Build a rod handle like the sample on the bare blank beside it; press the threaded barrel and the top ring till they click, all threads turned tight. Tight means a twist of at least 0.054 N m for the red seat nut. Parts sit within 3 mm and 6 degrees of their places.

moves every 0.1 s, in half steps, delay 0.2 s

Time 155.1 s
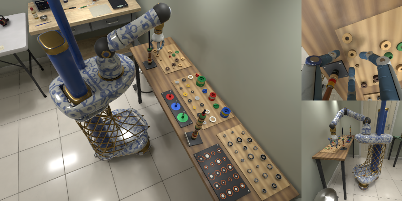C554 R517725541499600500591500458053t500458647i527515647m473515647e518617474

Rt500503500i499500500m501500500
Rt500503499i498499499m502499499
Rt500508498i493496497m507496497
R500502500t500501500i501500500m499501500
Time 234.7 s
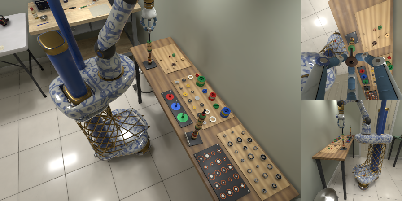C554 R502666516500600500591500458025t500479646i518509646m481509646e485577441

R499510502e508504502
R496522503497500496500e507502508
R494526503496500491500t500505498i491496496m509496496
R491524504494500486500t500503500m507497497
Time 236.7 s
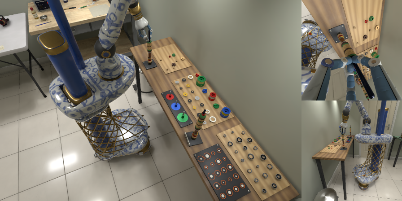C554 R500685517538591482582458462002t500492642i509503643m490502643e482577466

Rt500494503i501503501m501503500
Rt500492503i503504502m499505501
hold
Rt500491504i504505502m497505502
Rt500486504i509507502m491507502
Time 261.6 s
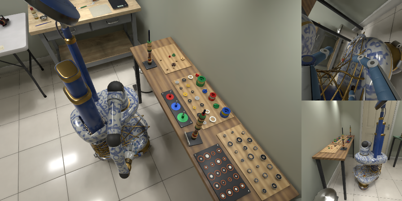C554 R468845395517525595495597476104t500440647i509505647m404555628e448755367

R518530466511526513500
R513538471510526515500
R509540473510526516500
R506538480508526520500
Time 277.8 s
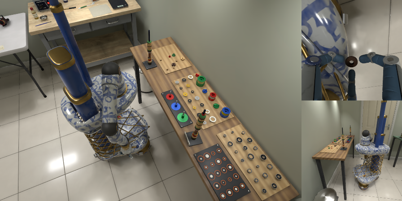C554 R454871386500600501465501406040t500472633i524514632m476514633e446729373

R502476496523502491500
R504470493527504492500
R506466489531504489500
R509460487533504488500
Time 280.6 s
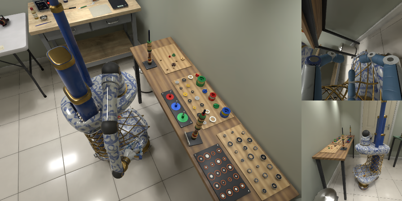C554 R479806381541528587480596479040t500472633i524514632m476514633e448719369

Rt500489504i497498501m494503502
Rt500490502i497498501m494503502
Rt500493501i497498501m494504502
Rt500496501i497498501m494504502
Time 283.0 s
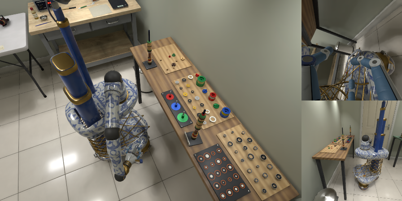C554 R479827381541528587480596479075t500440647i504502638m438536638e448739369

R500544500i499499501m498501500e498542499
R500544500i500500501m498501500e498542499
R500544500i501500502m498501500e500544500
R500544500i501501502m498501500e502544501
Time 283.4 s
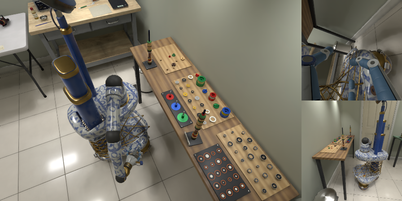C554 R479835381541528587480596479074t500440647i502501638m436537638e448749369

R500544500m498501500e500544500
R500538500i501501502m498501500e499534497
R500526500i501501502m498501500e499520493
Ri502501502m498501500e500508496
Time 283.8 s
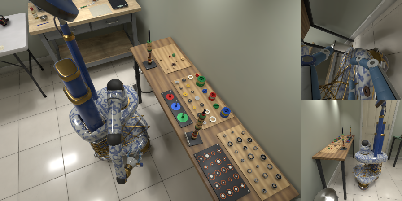C554 R479846381541528587480596479077t500440647i503502641m434538639e448758369

Ri502501502m498501500
Ri502501502m498501500
Rm498501500
Ri502501502m498501500
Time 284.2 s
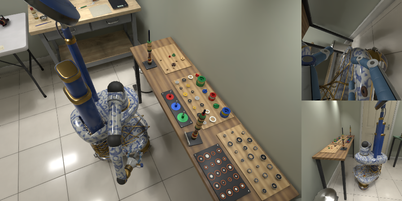C554 R479848381541528587480596479080t500440647i505503643m432539639e448761368

R500502500m498501500
R500504500i502501502m498501500
R500508500m498501500
R500512500m498501500
R500514500m498501500
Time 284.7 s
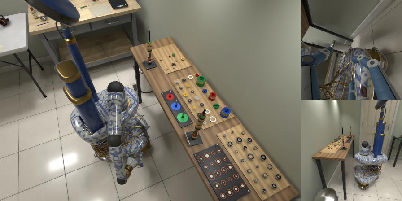C554 R479849381541528587480596479085t500440647i508505646m428541639e448762369

R502516501m498501500
R500514500m497502500
R500514500
R499514502m497502499
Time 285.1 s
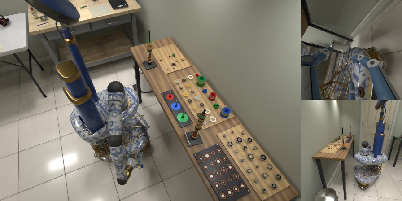C554 R479852381541528587480596479088t500440647i509505647m426543638e448765370

R500514500m497502499
R500512500499500502500m497502499
R500508500m497501499
Rm497501499
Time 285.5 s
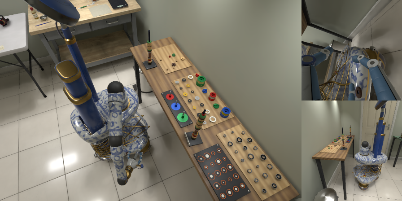C554 R479855381541528587480596479091t500440647i509505647m422545638e448769372

Rm497501499
Rm498502499
Rm502499503
Rm500500501
Rm497502498
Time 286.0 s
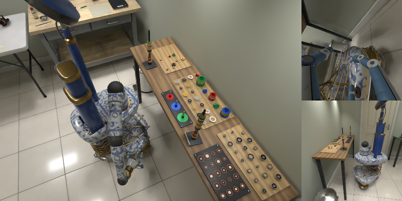C554 R479855381541528587479595479093t500440647i509505647m418547637e448770372

Rm495503497
hold
Rm497502498
Rm497502498
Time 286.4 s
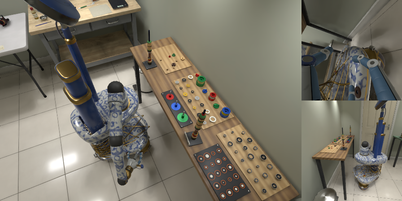C554 R479855381541528587479595478095t500440647i509505647m416548636e448770372

hold
Rm498501499
Rm498501499
Rm498501499
Rm498501499
Rm498501499
Rm498501498
R500502500m498501498
R500506500m498501498
R502508501m498501499
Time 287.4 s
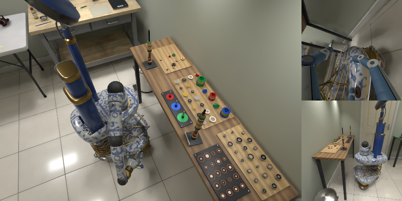C554 R479855381541528587479595478100t500440647i509505647m409552632e448770372

R502508501
R500508500m498501499
R500508500m498501498
R500508500m497502498
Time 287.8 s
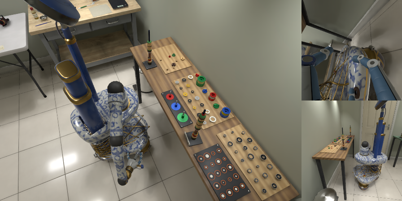C554 R479857381541528587479595479101t500441647i509505647m408553631e448772373

R500508500
Rm498501498
Rm498501498
hold
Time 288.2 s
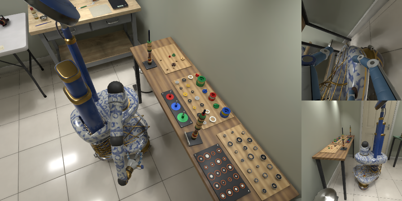C554 R479859381541528587479595479104t500441647i509505647m404555629e448775375

Rm498502498
hold
Rm501501500
Rm500501499
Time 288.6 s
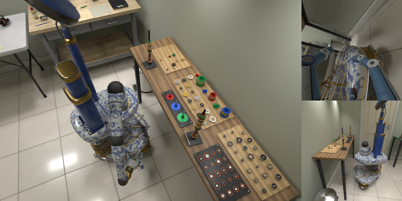C554 R479859381541528587479595479105t500441647i509505647m402556627e448775375

R502500496499500497500
R505496494496500495500m501500501
R509494491494500495500
R511492488494500495500
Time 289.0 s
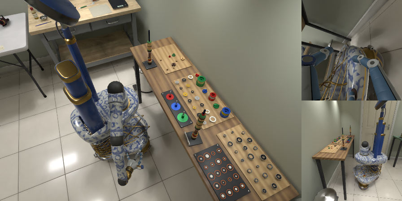C554 R479859381541528587480595478105t500441647i509505647m402556627e448775375

R512492486492500494500m501500500
R511492488492500494500
R511494488492500494500m501500500
R512494486492500494500m499500499
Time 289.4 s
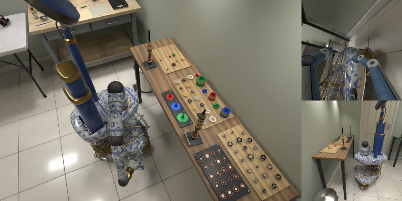C554 R481857379542531585483595474105t500441647i509505647m404556628e449773373

R512492486492500494500
R511492488493500492500e493490496
R511494488491500491500e493492496
R510494485490500493500
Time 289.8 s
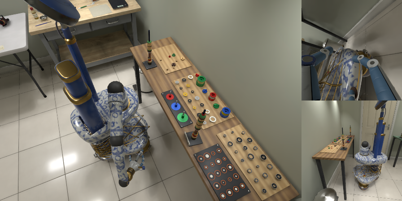C554 R483856376543534583487594468103t500440647i509505647m405555629e449770372

R509494487492500494500
R508494489494500495500
R506496492495500497500
R504498497496500498500
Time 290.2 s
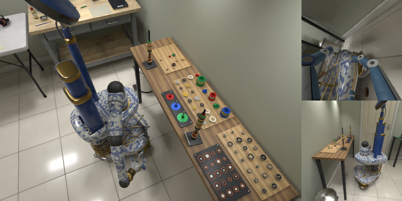C554 R486855373545536581493592463104t500440647i509505647m405555629e449768371

hold
hold
hold
hold
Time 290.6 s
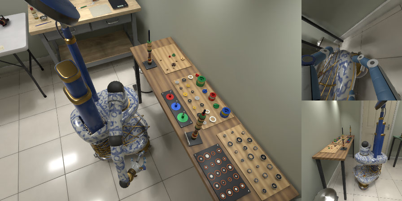C554 R487855372546538581495592460104t500440647i509505647m405555629e449767371

hold
hold
R501500494496502503500t500502500i506503496m517491513
R502500488492502507500t500507500i516509486m531482518
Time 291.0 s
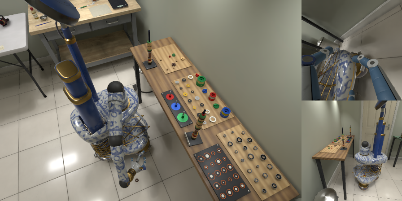C554 R487854372546538580495592460104t500440647i509505647m405555629e449767371

R504500479485502510500t500511500m532481516
R504500475482504513500t500510500m523487507
R499502468477506517500m514492502
R496504464474506520500t500504500m511494500
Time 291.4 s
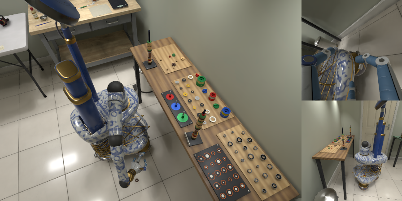C554 R487855370545544578490589455087t500447647i519511635m430540645e449762369

R491508461471506521500t500508495m510494500
R486510461468506522500t500511491m510494500
R482514461468506522500t500512488m511494500
R479516462470506523500t500512491m511494500
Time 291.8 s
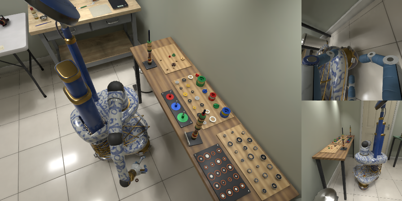C554 R487856363542560568479579443075t500454646i524514633m445532647e451750366

R476518465469506524500m510494498
R474520468469506524500m510494494
R475522471468504522500m510494490
R475524475468504522500m511494489
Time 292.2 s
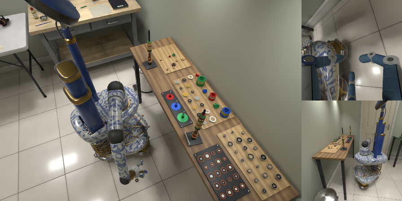C554 R482860354533580551464560429055t500470634i524514633m458524646e454740365

R474526482470506523500t500496500m509495492
R476526485470506523500t500497500m503498496
R480526492470506523500t500500499m502499499
R482524495471506521500t500502500m502499500
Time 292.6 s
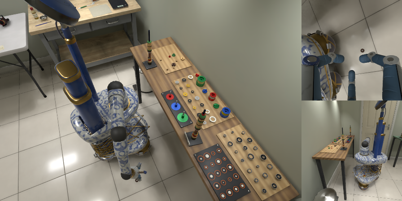C554 R476866348519594528452533419043t500471633i524514633m473516634e459734366

R487522500477504517500t500499501i498499500m502499499
R489518503481504515500t500502500i499500500
R493514505485502510500
R495510504489502508500i501500500
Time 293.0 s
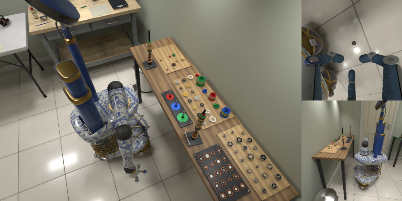C554 R472872346506599508446510417041t500470633i524514633m475514633e466732367

hold
hold
hold
R500504500
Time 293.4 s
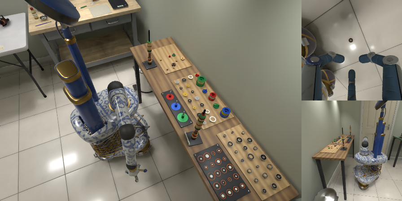C554 R470874346500600500444500417039t500472633i524514633m476514632e470733368

R500514500e500514500
R500526500e498528499
R500540500e498540499
R500546500e500546500
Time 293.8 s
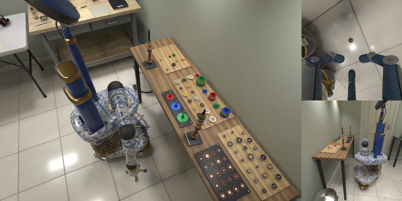C554 R470875346500600500444500417040t500472633i524514633m476514632e470734368

R500544500e500544500
R500540500e500540500
R500540500e500540500
R500540500e500540500
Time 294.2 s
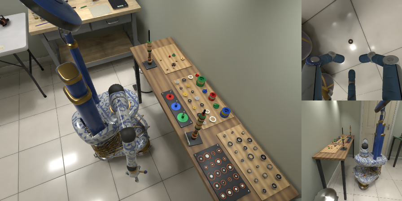C554 R470884346500600500444500417040t500472633i524514633m476514632e470743368

R500540500e500540500
R500540500e500540500
R500540500e500540500
R500540500e500540500
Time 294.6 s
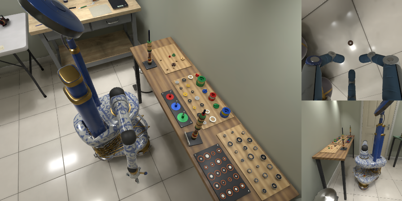C554 R470893346500600500444500417040t500472633i524514633m476514632e470752368

R502540501e500540500
R502538501e500536500
R500528500e500528500
Re499512502
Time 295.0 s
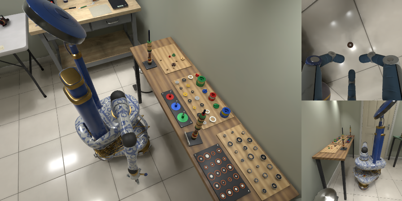C554 R470901346500600500444500417040t500472633i524514633m476514632e470761368

hold
hold
hold
hold
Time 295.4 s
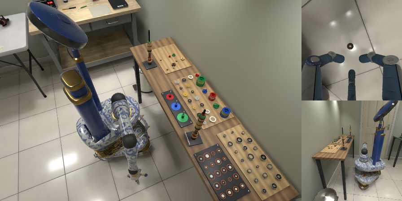C554 R470905346500600500444500417040t500472633i524514633m476514632e470764368

R500514500
R499526502
R498538504
R498546504
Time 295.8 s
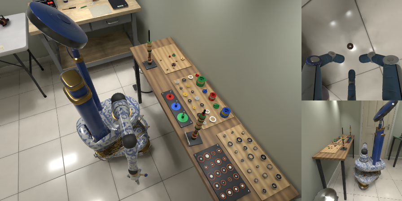C554 R470906346500600500444500417040t500472633i524514633m476514632e470765368

R497552505
R497552505
R500546504
R500538504
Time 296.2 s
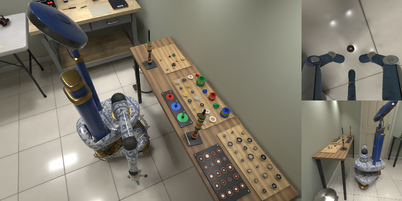C554 R470916347500600501444500417040t500472633i524514633m476514632e470775369

R498528504
R499518502
R500508500
hold
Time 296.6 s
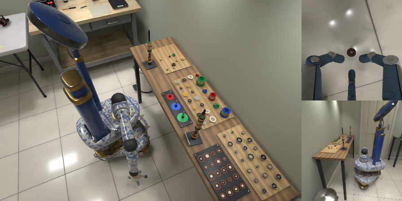C554 R470924348500600501444500417040t500472633i524514633m476514632e470783370

R500500500
hold
R500502500
R500514500
R502528501
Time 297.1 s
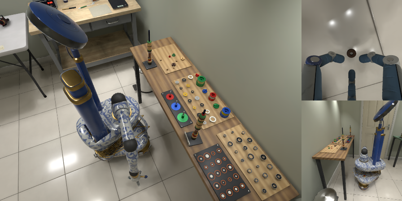C554 R470925348500600500444500417040t500472633i524514633m476514632e469784370

R502536501
R502540501
R500538500
R500532500
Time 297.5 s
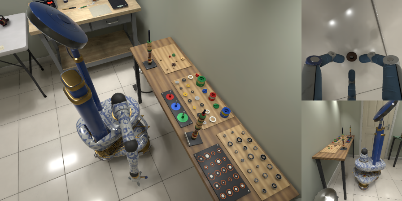C554 R470931348500600501444500417040t500472633i524514633m476514632e470790372

R500522500
R502516501
hold
R500508500m500500501
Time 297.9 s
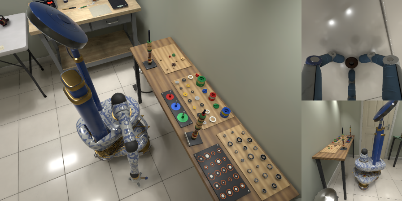C554 R470937348500600500444500417039t500472632i524513632m476514632e469797374

Ri501501501
Ri501501502
R502506501t500502501i499500501m501499501
R502500501t500508501i494497501m506497501
R499496502t500511501i491495501m510495501
R499496502t500501500i498499500m502499500
Rt500500498i498499498m502499498
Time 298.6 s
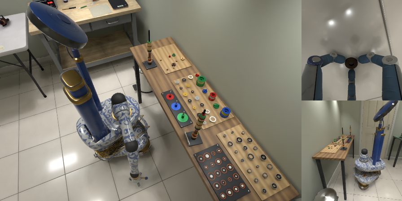C554 R470937348500600500444500417032t500477633i521512632m478512632e469798374

Ri497498497m503498497
Rt500503499i496498498m504498498
hold
hold
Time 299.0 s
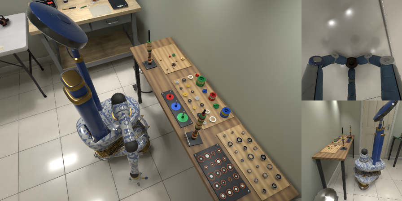C554 R470937348500600500444500417026t500479631i518510631m481511631e469797374

R500494500t500502499
R500486500i497498499m503498499
R500476500t500503499
R500468500
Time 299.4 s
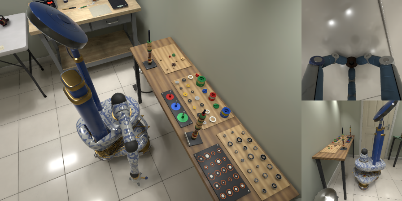C554 R470936348500600500444500417025t500479632i517510631m482511631e469796374

R500462500
R500460500
R500464500
R500468500
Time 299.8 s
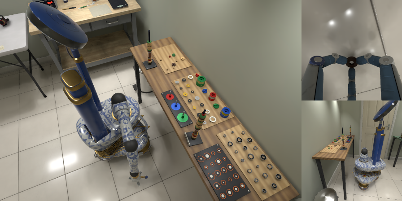C554 R470929348500600500444500417025t500479632i517510632m482511632e470789371

R500474500
R500480500
hold
hold
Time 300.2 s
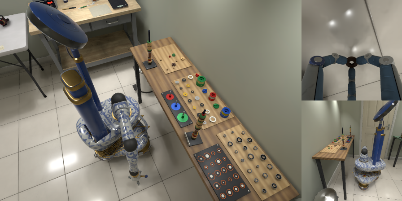C554 R470922348500600500444500417025t500479632i517510632m482511632e470782370

hold
R500496500
R500490500e500490500
R500480500e500482500
R500472500e499470502
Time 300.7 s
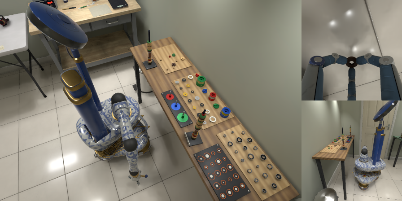C554 R470921348500600500444500417025t500479632i517510632m482511632e470780369

R500462500e500462500
R500454500e501454498
R498456499e501456498
R500464500e500464500
